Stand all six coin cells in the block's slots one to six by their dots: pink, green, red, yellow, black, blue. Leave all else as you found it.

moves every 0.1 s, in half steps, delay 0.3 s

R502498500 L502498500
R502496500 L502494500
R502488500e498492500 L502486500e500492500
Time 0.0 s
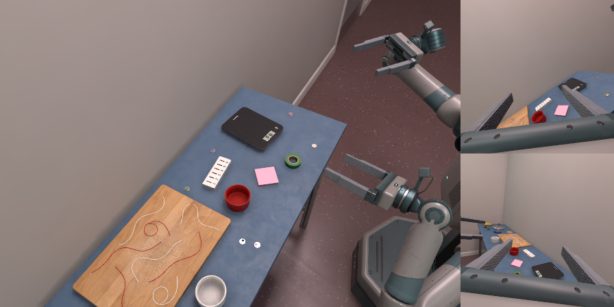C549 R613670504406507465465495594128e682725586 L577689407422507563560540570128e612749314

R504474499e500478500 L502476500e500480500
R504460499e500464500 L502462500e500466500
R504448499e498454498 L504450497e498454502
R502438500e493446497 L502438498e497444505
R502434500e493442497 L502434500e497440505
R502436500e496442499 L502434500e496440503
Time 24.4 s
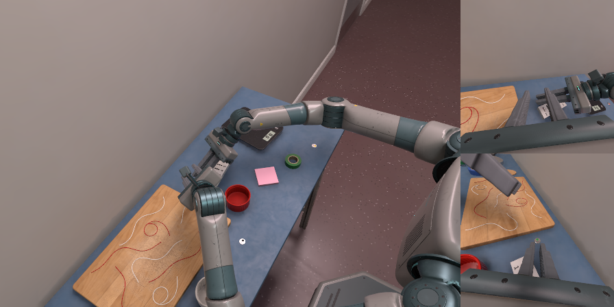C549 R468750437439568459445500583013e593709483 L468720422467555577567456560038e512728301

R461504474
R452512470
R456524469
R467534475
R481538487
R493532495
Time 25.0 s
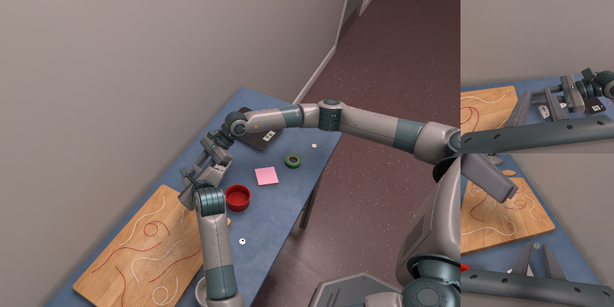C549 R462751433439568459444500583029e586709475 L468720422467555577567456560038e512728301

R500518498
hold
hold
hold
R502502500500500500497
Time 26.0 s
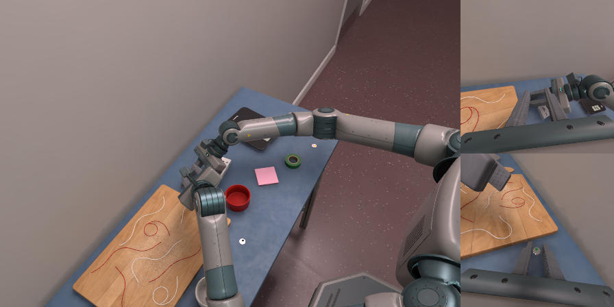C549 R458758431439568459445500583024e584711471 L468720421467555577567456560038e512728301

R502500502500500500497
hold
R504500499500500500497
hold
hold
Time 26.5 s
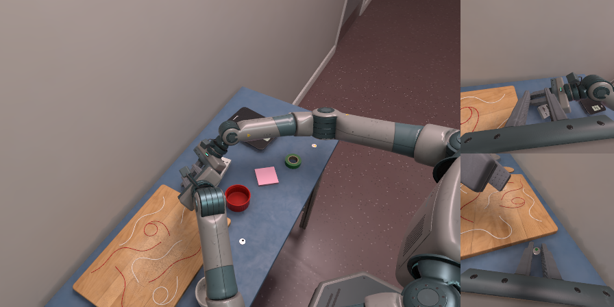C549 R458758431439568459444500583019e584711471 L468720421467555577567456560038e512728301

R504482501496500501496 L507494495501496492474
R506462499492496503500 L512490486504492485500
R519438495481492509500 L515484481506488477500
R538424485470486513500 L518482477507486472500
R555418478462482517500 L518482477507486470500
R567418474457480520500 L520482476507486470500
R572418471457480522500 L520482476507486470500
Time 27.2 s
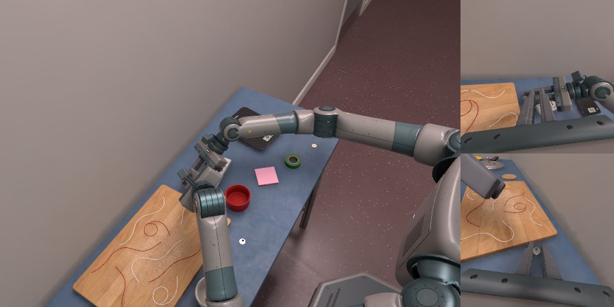C549 R459752430438564454442504582019e585711473 L469719419468556577560449562012e512728300

R574420471455480522500 L520482474509486470500
R574418471455480520500 L520482472509486470500
R574420471455478520500 L520482472509486470500
R572420469455478522500 L520482474507486470500
R568420470457478522500 L521486478507486470500
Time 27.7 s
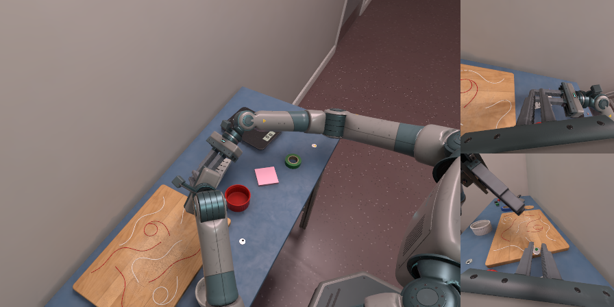C549 R473736425439539431431517570019e597720480 L473715414473558577541435564012e512728299

R545426466459482519500 L522494488507486472500
R520436462464484516500 L524504500507488472500
R500452464 L524512512506490479500
R489466471487494506500 L523518518504494485500
R493480481 L522516519503496491500
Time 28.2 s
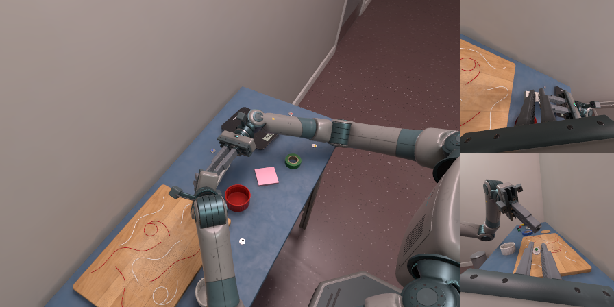C549 R485720419447507416419526553019e605732479 L477713410477558578520424563012e513729297

R497490492 L517510515
L512506508
hold
hold
hold
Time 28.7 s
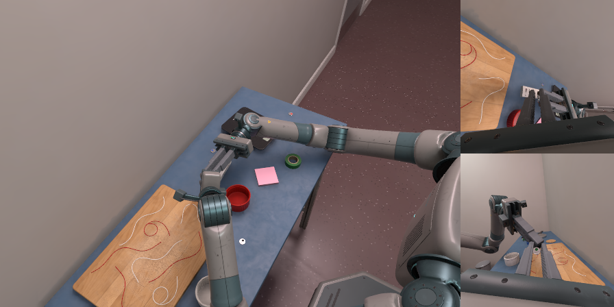C549 R483715414450499414417527548019e601735474 L480716413479558579510421561012e515733300

hold
L502498500500500500488
hold
L502498500
hold
hold
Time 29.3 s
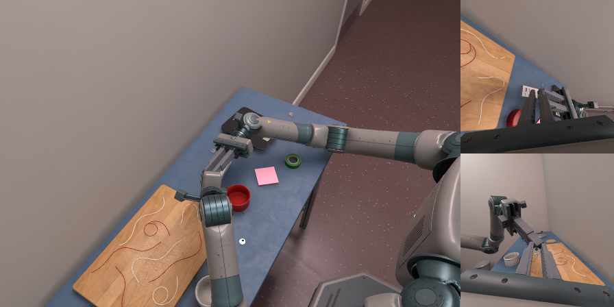C549 R483715414450499414417527548019e601735474 L481717413479558579510421561002e515733300

hold
R504498499500500500519
hold
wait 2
R507504505 L497492494498500502500
R517514517502502500500 L489482486496500503500
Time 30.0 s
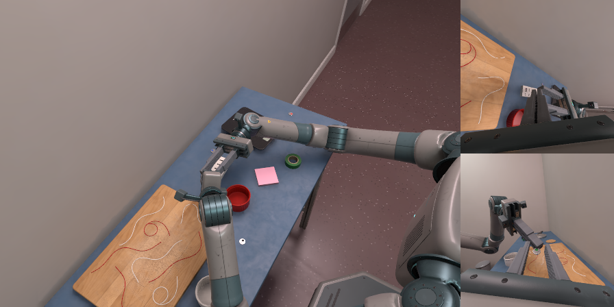C549 R483715414450499414417527548038e601735474 L481717413479558578510421561002e515733300

R531512537503510495500 L484476491489500508500
R547498559507518491500 L484474511481502518500
R560476577508526486500 L488486539470502526500
R566454590509532482500 L499506563465500531500
R569444595509536482500 L505530574463500533500
R570440599509536480500 L509546576463500533500
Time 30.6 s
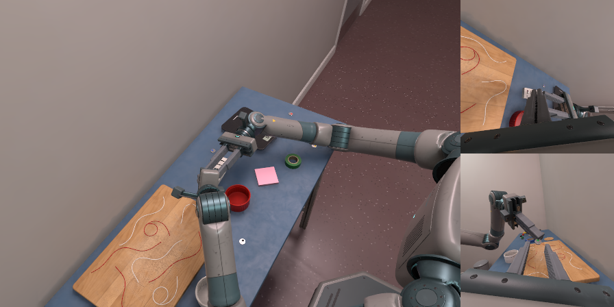C549 R487717419446501416420528553038e607736479 L478714412477561576513425565002e512729301

R570446599509536480500 L509556574463500533500
R573454603509536480500 L510560569463502533500
R573468605511538480500 L509564565463502533500
R576478609511538480500 L509568561463502533500
R576488609511536480500 L510572557463502533500e516486580
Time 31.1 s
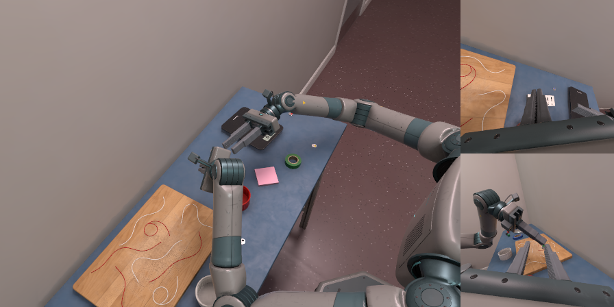C549 R500707439428515432439533572038e629722500 L478720427463572559528449581002e509720318

R576494609511536480500 L509578551463502533500e510470571
R576502609511536480500 L507578541465500532500e502452560
R574506609511538480500 L505574528469500530500e498446549
R573514607511538480500 L502562514476500523500e500460536
R573518607511538480500 L501548504e501480520
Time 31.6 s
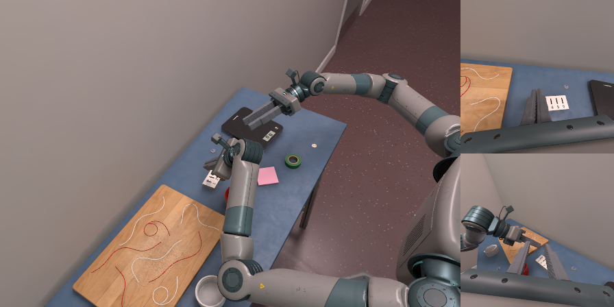C549 R515703462416530455466534588038e652705512 L480735440447575539538480590002e512717335

R573522607511538480500 L500530498
R573526607511538480500 L501516496
R573532605511538480500
R573538605511538480500
R571546603511538480500
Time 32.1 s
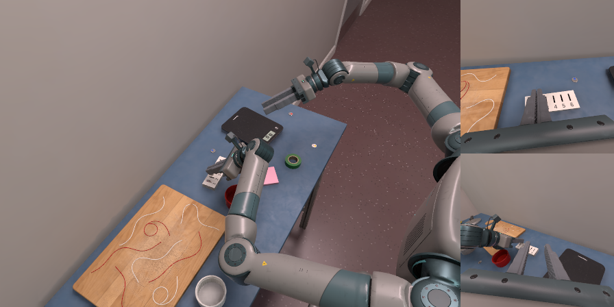C549 R530706485413545481495530595038e670695515 L480748444436572527539500592002e512709342

R569552602511538480500
R567560596510538478500e532488496
R565568592510538478500 L500498498
R562574589511538480500
R560582585511538480500
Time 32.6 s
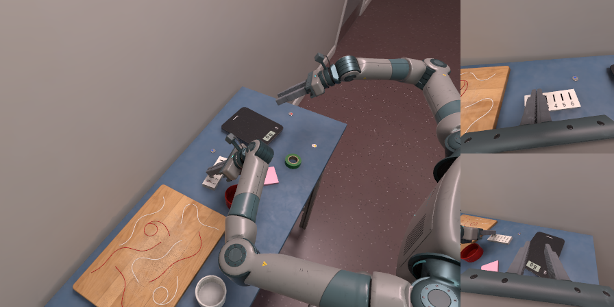C549 R545715507418557508524522594038e683692514 L480748444436572527539500592002e512710342

R557584579511538480500
R551580572511536482500
R541574558509530484500
R530566542508524486500
R518552523506518489500
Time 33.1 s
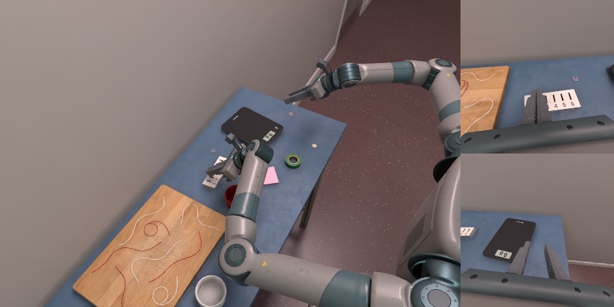C549 R557731526433567532551510585038e687692514 L480749444436572527539500592002e512710342

R510536508
R504522501
hold
hold
hold
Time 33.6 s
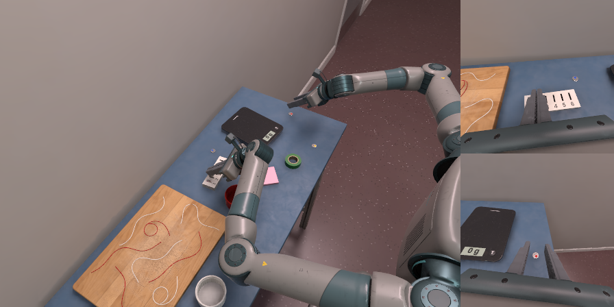C549 R563745535446570546565501576038e684697514 L480749444436572527539500592002e512710342

hold
hold
R499496496
R499496494 L499498494
hold
R499498494
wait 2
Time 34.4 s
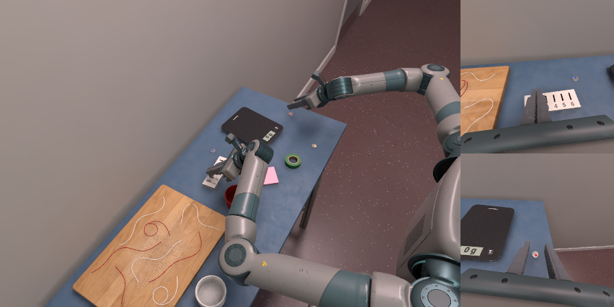C549 R563746535446571546565500576038e684697513 L480749444436572527539500592002e512710342

hold
R498512500500500500491 L504500499
R496526503 L504504499500502500500
R495546505 L504506501
R497556505 L502506500
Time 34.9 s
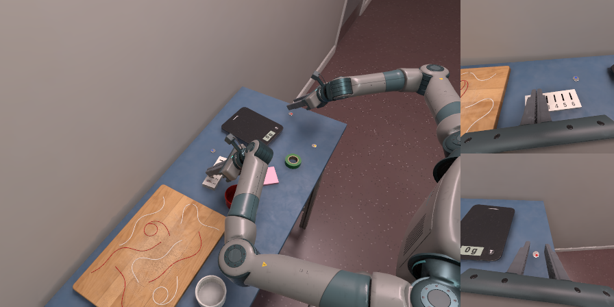C549 R563746534446571546565500576038e684697514 L480749444436572527539500592002e511710341

R498552500 L501502496
R500542498 L501502492
R500524498
L499502494
L500500500
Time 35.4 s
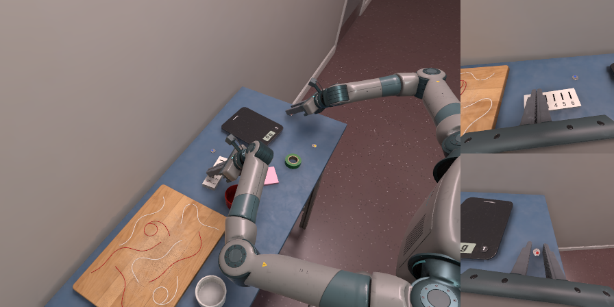C549 R562756535446571546565500576029e683700513 L480750444436572528540500592002e512710341

L502502502
hold
L502500500
hold
hold
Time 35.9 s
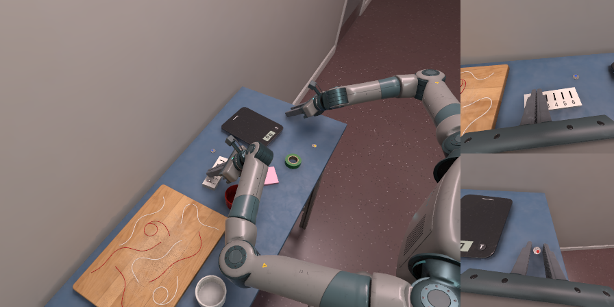C549 R562758535446570546565500576029e683702513 L481751444436572527540500592002e512711341

L500498498
R500500498500500500497 L500500498500500500507
L500504498
R500500498500500500497 L499506496
R500500498500500500497 L499508496
R500500498500500500497 L499506496
R500500498500500500497
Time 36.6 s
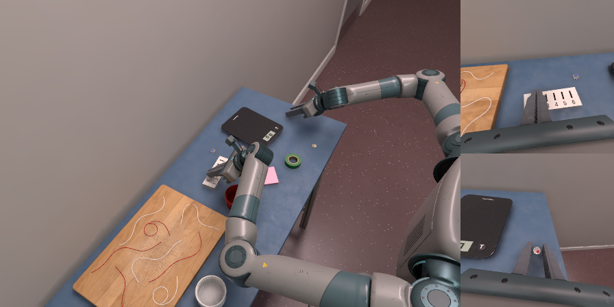C549 R562758535446570546565500576026e683702513 L481751444436572527540500592003e512711341

R500500498500500500497
R500500498500500500497
R500500498500500500497
hold
R502500498500500500496 L502500498500500500510
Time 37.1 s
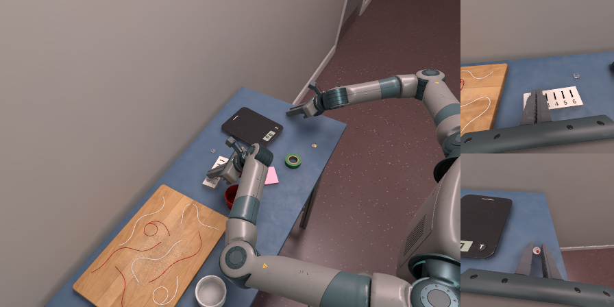C549 R562758536446570546565500576020e683702513 L480752444436572528540500592003e512712341

hold
L500500498
hold
R502496498 L502494498
R501482496498498500500e500490502 L502482498502500498500
R499464492499496504500e507480503 L502466498503502493500
R485448470496488511500 L502454500507508483500
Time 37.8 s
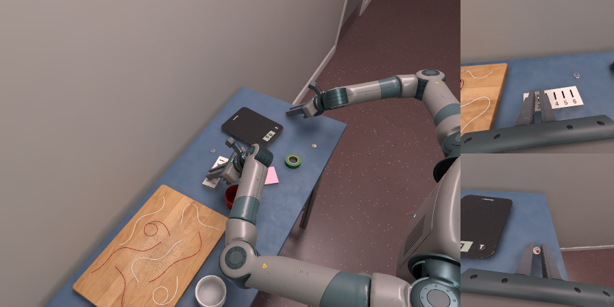C549 R562758536446570546565500576019e683702513 L480753444436572528540500592013e512712341

R468444445495482515500 L507448503511516472500
R451448417492474522500 L514450512516520465500
R440454399492472524500 L522456519517522460500
R434458392490470526500 L527460526517522458500
R434458388491468528500 L529462529517522458500
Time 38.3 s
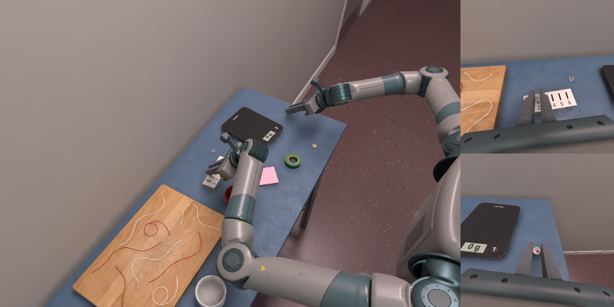C549 R559750530439568541560506580019e685699513 L481745444445577534544492589013e510709339

R433458386491468528500e478516500 L532464531517522458500
R433458386491468528500e474518501 L532466531517522460500
R433458386491468528500e467522500 L534466531517522460500
R433460386490468526500e461528499 L534466531517522460500
R434460388490468526500e457532497 L534464533519522458500
